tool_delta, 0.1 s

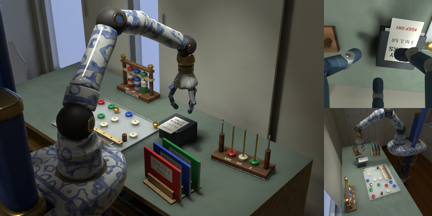R 80 844 1534, 0 100 1, -41 0 91, 55, tips 0 -36 146, 31 18 146, -31 18 147. Base. Camera 1029, -1 49 87, 100 1 0

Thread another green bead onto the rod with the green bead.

R539556513500501500501t500500500i500500500m499500500 B500500500
